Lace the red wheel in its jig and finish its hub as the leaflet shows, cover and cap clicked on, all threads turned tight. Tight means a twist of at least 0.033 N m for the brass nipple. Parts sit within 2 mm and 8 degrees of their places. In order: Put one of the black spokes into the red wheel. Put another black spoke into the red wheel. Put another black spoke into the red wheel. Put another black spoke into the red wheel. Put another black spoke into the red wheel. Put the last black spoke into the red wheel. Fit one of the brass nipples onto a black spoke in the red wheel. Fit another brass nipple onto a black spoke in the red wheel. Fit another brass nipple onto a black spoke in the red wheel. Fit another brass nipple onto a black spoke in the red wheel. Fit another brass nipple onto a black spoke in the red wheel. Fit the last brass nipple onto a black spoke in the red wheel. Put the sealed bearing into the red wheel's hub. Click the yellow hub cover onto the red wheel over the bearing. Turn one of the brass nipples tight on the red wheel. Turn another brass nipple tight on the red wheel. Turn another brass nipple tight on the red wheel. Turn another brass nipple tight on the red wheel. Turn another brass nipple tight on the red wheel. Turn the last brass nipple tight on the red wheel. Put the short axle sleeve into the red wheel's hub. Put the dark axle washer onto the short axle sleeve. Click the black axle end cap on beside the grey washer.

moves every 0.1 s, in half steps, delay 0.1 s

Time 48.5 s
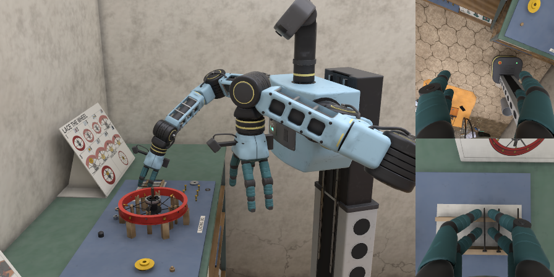C517 R438660627462592502505500600009t519488631i519513631m481513631r481488631e507576675 L522596465500600500475500597112t519566631i519434631m481434631r481566631e588570438

Rt500506500i500495500m500494500r500505500
Rt500504500i500495500m500494500r500505500
Rt500502499i500498499m500497499r500502499
Rt500502498i500497498m500497498r500503498
hold
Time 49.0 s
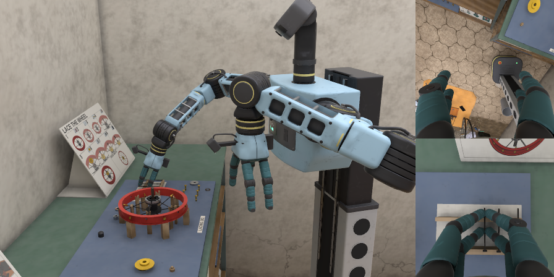C517 R438660627462592502505500600000t519494632i519508631m481508632r481492632e507576675 L522596465500600500475500597112t519566631i519434631m481434631r481566631e588570438

R502496501t500502499
R502492501i500498499
R503486499
R503484499
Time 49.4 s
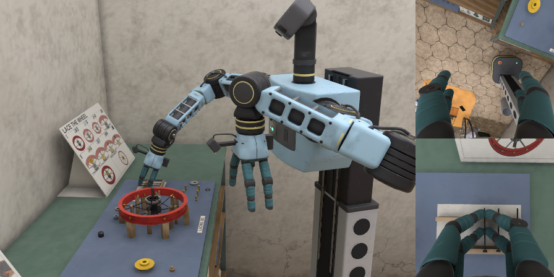C517 R438660627462593502505500600000t519494631i519508630m481508631r481492631e508576675 L522596465500600500475500597112t519566631i519434631m481434631r481566631e588570438

R503486499
hold
hold
hold
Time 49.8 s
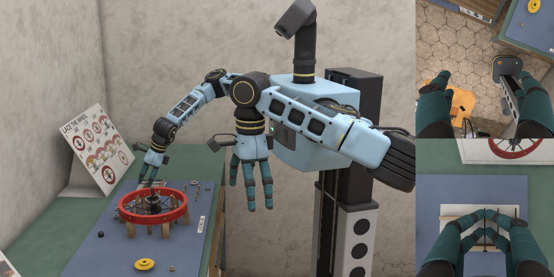C517 R438658627462592502505500600000t519494631i519508631m481508631r481492631e508576676 L522596465500600500475500597112t519566631i519434631m481434631r481566631e588570438

R502472501
R502442497
R503416476499506497500
R505408447499516494500
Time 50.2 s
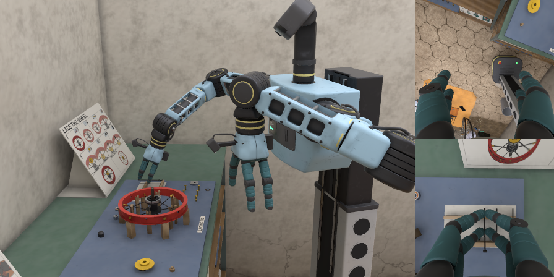C517 R438652627462592502506500600000t519494631i519508631m481508631r481492631e509575677 L522596465500600500475500597112t519566631i519434631m481434631r481566631e588570438

R506426407499526490500
R506448377498534487500
R507468360498538485500e404476396
R508478354495540485500e408478379
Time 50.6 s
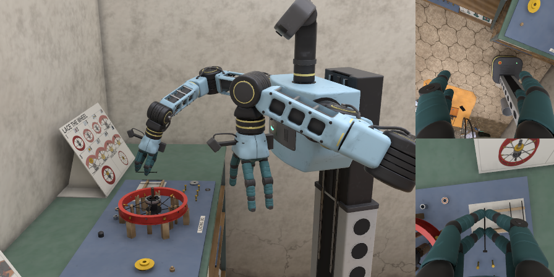C517 R439640608469595507524500597000t519494631i519508631m481508631r481492631e497571666 L522596465500600500475500597112t519566631i519434631m481434631r481566631e588570438

R511482354495540485500
R511484356494540487500
R511488365493538489500
R509494379492534490500
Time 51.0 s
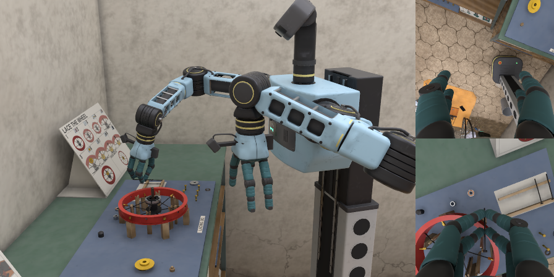C517 R440638586479597511544500590000t519494631i519508631m481508631r481492631e487569650 L522596465500600500475500597112t519566631i519434631m481434631r481566631e588571438

R506506414494524494500
R505518451498514496500
R503526483498506499500
R504528498
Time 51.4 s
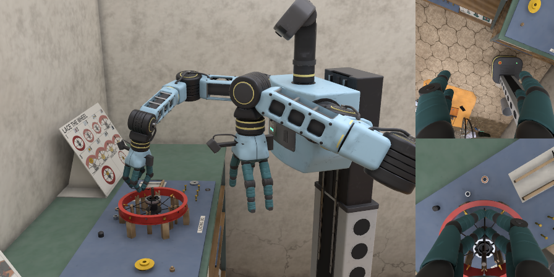C517 R441640571485598511556499583000t519494631i519508631m481508631r481492631e482571633 L522596464500600500475500597112t519566631i519434631m481434631r481566631e588571438

R502520504
hold
hold
hold
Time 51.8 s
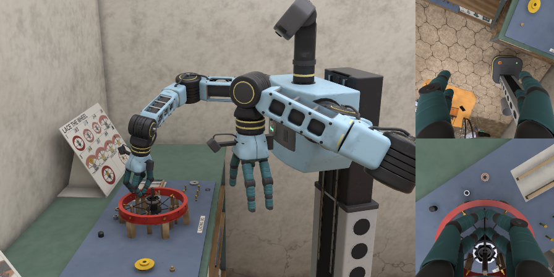C517 R441642571484598511556500583000t519494631i519508631m481508631r481492631e482572633 L522596464500600500475500597112t519566631i519434631m481434631r481566631e588571438

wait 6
R499504502
R499508502
R499512502
R501512503
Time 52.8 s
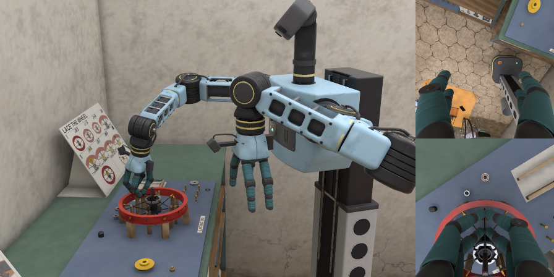C517 R440643571484598511557500583000t519494631i519508631m481508631r481492631e482572633 L522596465500600500475500597112t519566631i519434631m481434631r481566631e588571438

R501512503
R502508501
R502506501
R502504501
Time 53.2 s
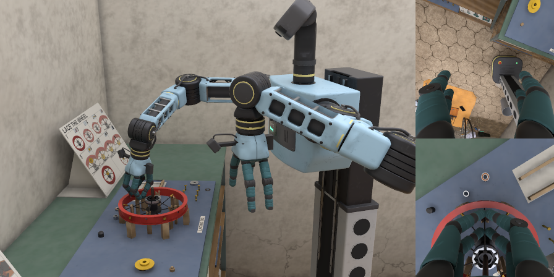C517 R440645571484598511556500583000t519494631i519508631m481508631r481492631e481573633 L522596465500600500475500597112t519566631i519434631m481434631r481566631e588571438

Rt500499500i500500499m500499500r500501500
Rt500495500i500503500m500503500r500497500
Rt500492500i500506500m500506500r500494500
R501500503i500505501m500506500r500494500
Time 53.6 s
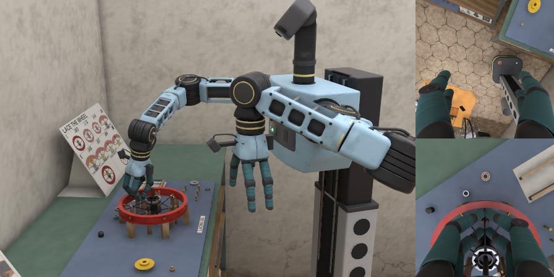C517 R440646571484598511556500583000t519493631i519509630m481509631r481492631e481573633 L522596465500600500475500597112t519566631i519434631m481434631r481566631e588571438

Rm500504500
hold
Ri500501500
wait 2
R503478502
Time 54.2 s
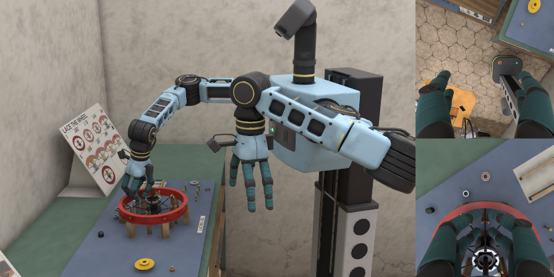C517 R440646571484598511556500583011t519486631i519514631m481514631r481486631e481573633 L522596465500600500475500597112t519566631i519434631m481434631r481566631e588571438

R502456508i500499500m500499500
R502440534501494506500t500502499i500497499m500496499r500503499
R500442568504486509500t500500501i500499500m500499500r500499500
R499460608507476511500t500502499i500497499m500497499r500503499
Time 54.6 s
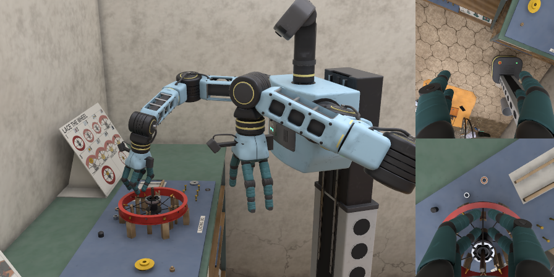C517 R440639574482598511555501584010t519487631i519512631m481512631r481487631e482571635 L522597464500600500475500597112t519566631i519434631m481434631r481566631e588571438

R497482637509468512500
R497496653509464512500t500501500i500501500m500501500r500501500e561494625
R497500656507464511500r500500501
R499500657506464509500t500499501
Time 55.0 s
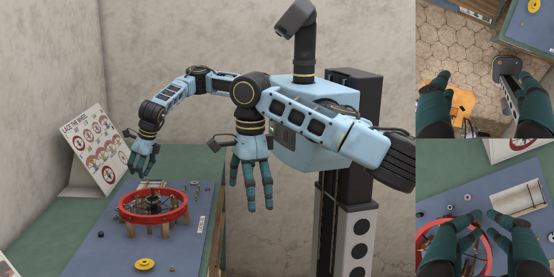C517 R439635597473596511538501592007t519488630i519511630m481511630r481488630e489568654 L522596465500600500475500597112t519566631i519434631m481434631r481566631e588570438

R498502654506462509500i500501501
R498506652504462509500
R499518643501464510500
R499548603500474507500
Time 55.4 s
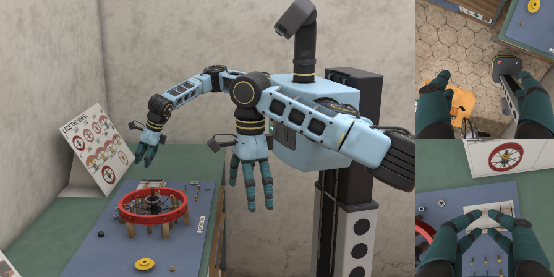C517 R438636623465594505517500599010t519487631i519513631m481513631r481487631e506571674 L522596465500600500475500597112t519566631i519434631m481434631r481566631e588570438

R501578559
R500584523502494501500
R501574506
R503556499
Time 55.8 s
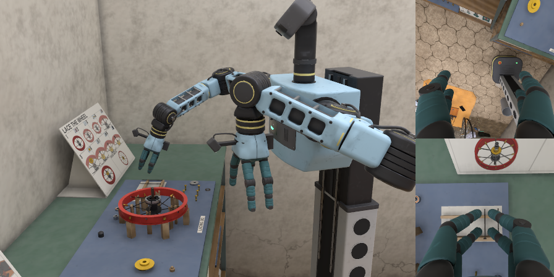C517 R438648634463593502507500600010t519487631i519513631m481513631r481487631e515575680 L522596465500600500475500597112t519566631i519434631m481434631r481566631e588570438

R504542500
R504526500
hold
hold
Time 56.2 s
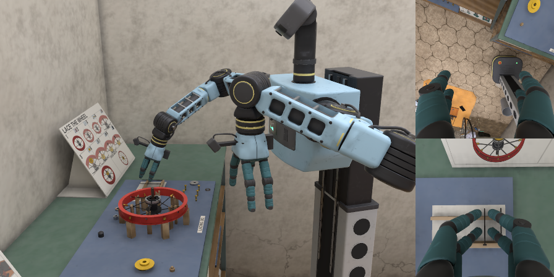C517 R438655634463593503507500600010t519487631i519513631m481513631r481487631e513576679 L522596465500600500475500597112t519566631i519434631m481434631r481566631e588570438

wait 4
R501498498
hold
hold
hold
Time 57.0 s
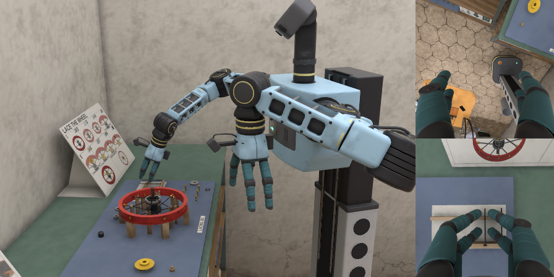C517 R438655633463593503507500600010t519487631i519513631m481513631r481487631e513576679 L522596465500600500475500597112t519566631i519434631m481434631r481566631e588570438

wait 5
R503508502
R505516503
R503522502
R502522501501500503500
